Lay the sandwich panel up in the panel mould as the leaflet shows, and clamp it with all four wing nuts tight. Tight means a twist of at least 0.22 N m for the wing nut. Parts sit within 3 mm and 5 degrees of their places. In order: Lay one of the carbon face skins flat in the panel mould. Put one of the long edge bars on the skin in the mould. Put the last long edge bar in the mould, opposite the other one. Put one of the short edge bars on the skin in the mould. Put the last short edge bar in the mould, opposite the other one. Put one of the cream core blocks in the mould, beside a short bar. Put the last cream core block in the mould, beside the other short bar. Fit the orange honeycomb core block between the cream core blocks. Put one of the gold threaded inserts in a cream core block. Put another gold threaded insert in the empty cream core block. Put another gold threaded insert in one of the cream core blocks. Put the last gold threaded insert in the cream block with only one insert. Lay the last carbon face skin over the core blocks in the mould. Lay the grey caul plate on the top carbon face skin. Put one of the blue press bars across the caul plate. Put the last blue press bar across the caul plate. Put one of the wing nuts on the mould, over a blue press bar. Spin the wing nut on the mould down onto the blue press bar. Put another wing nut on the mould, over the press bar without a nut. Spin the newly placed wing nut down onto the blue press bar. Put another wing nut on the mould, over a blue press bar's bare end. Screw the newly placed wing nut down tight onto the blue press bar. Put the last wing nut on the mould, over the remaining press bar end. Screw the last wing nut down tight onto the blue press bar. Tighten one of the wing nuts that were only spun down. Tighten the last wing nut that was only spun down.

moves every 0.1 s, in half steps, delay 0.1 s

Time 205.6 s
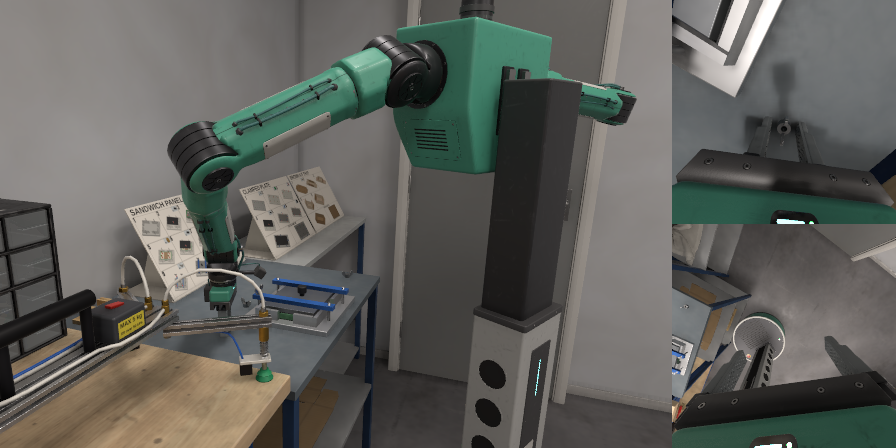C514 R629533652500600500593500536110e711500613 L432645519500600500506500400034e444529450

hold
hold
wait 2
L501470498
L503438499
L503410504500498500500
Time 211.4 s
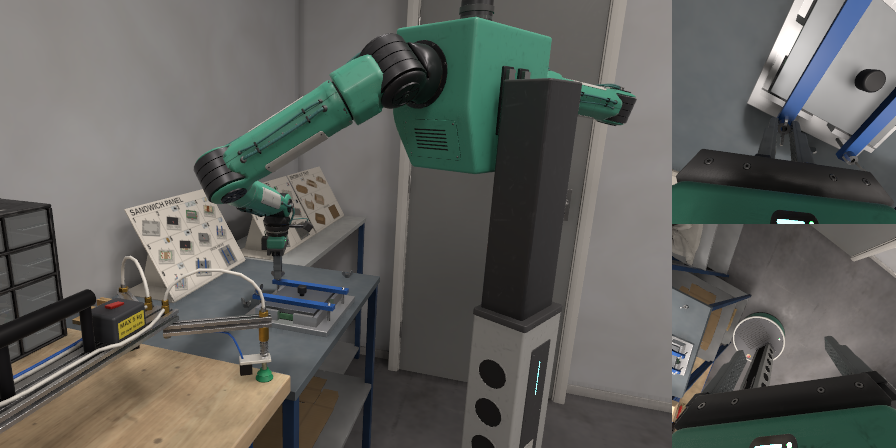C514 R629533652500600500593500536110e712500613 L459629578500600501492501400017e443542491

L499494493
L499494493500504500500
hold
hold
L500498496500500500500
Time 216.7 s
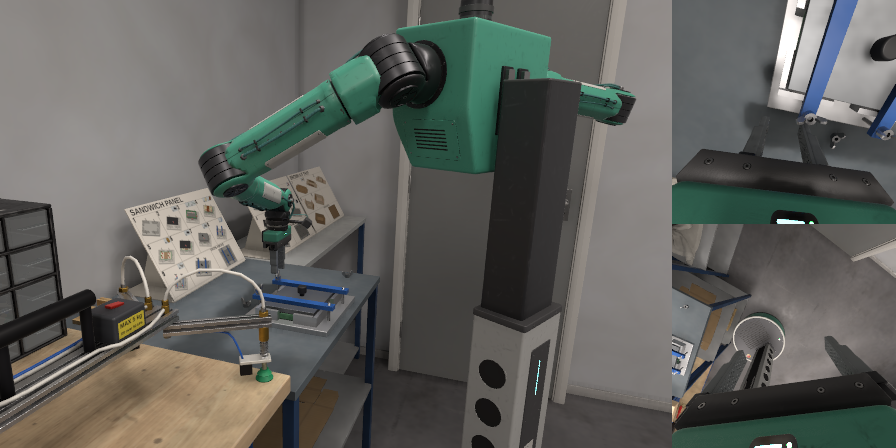C514 R629533652500600500593500537110e712500613 L460627587499600500473499404041e443541501

L539500462
L506500455
L479500463
L455500478
L448500499
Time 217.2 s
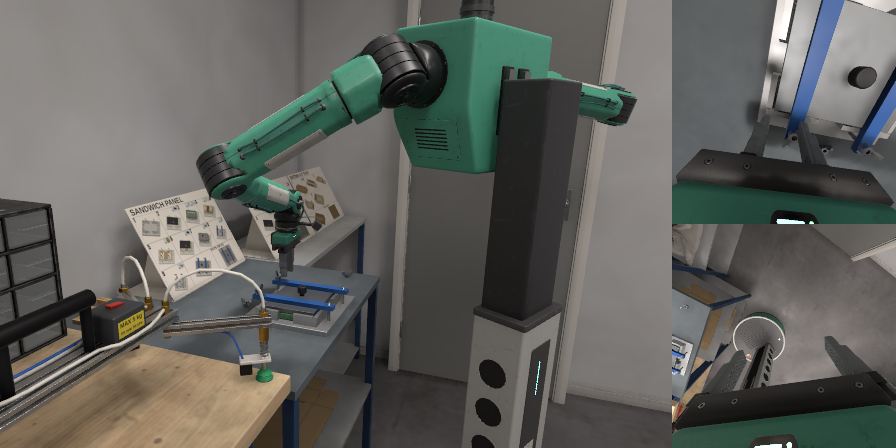C514 R630533652500600500593500536110e712500613 L464627580499600500473500404039e442540495

L450500521
L471498537
L499498538
L525498530
L547498514
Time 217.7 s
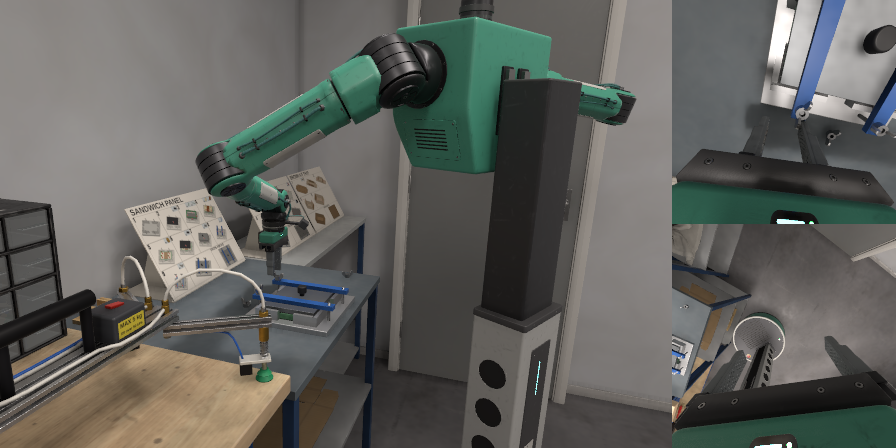C514 R629533652500600500593500537110e711500613 L455627585500600499473499404041e442540499

L551498494
L545500472
L532494467
L515480476
L504476489
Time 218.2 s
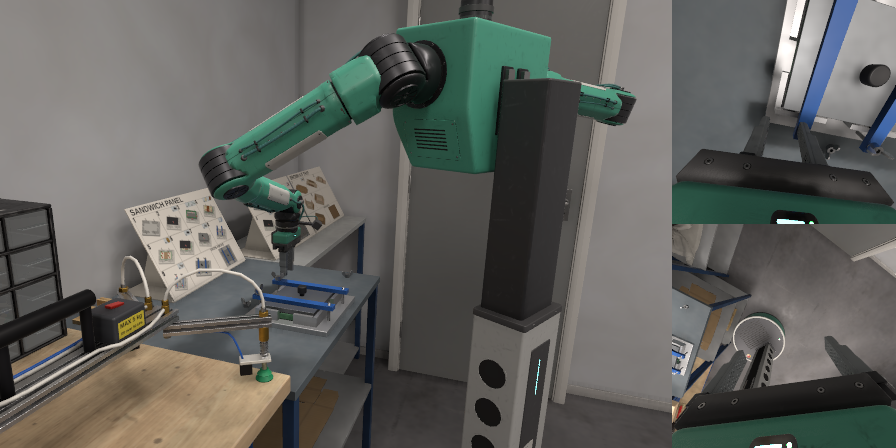C514 R629533652500600500593500536110e712500613 L465627584499600500473500404039e443541499

L499484497
hold
hold
hold
L500470496
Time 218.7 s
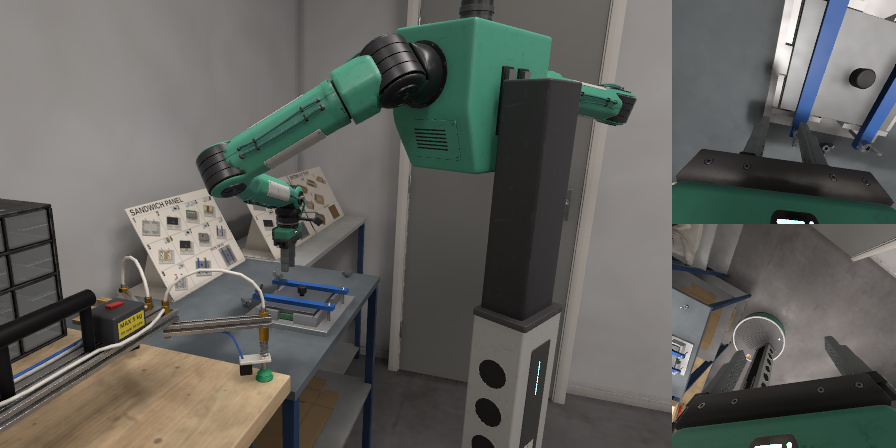C514 R629533652500600500593500536110e712500613 L466624583499600500473500404040e442540498

L494448490500502500500
L467462473500512500500
L443496450500524500497
L425526436501532498500
L422544434501532498500
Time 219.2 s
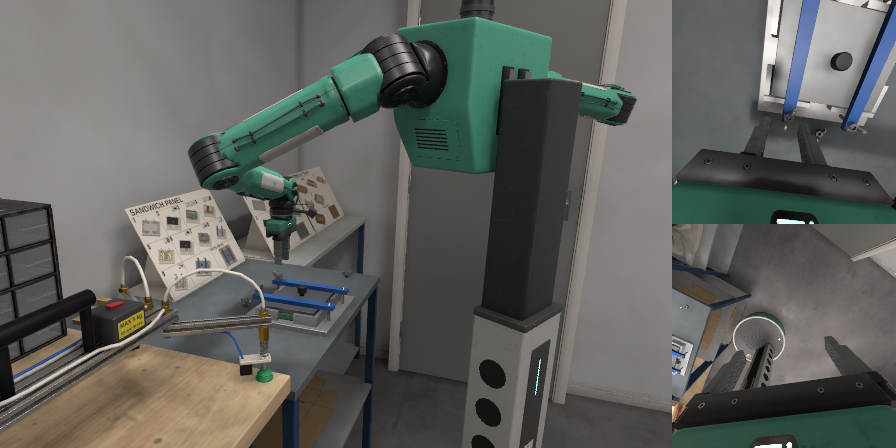C514 R630533652500600500593500536110e712500613 L460617578499600500465500406037e438535492

L422554434500532500500
L426554439500532500497
L443548450500524500500
L462540465500516500500
L481524480
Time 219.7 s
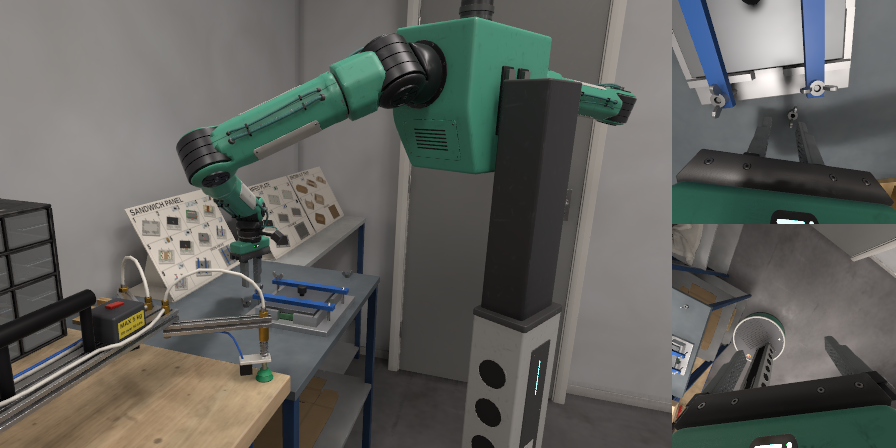C514 R629533652500600500593500536110e712500613 L440630563500600500440500420034e437532480

L493506492502504501500
L501498498
hold
hold
hold
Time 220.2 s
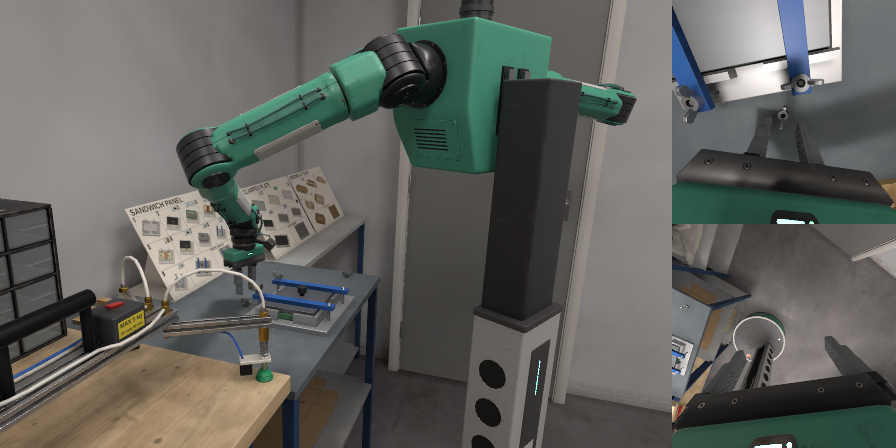C514 R629533652500600500593500536110e712500613 L438634560500600500437500422034e438532479

hold
L502498501
hold
hold
hold
L499516497500498500500
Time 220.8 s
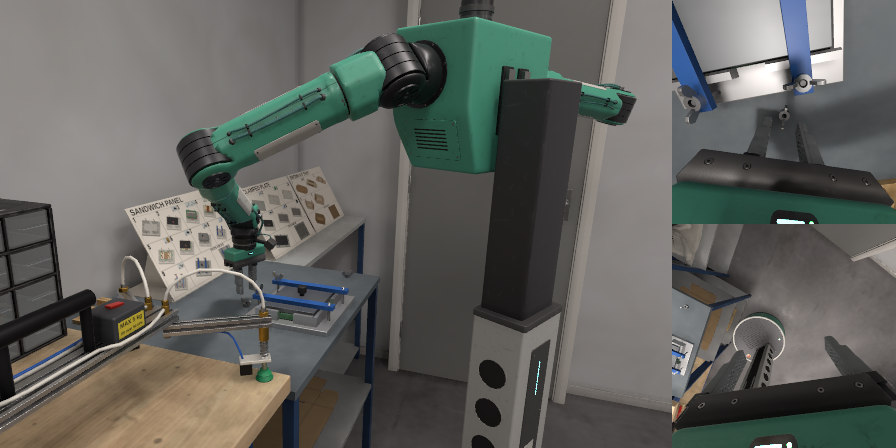C514 R629533652500600500593500536110e712500613 L438633561500600500437500422034e438532480

L498532499
L498544499498498499500
L498544499499498502500
L499536497
L501520498
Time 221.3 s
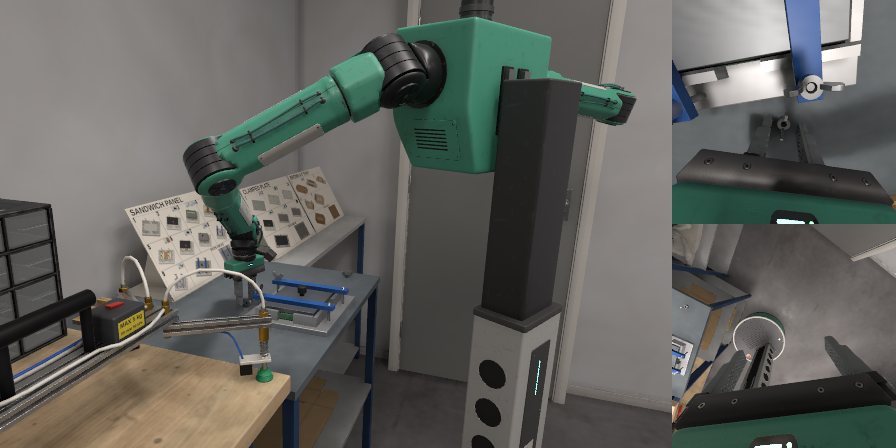C514 R629533652500600500593500536110e712500613 L437643561500600499438499421034e440537483

L501508498
hold
hold
L501498498500500500466
hold
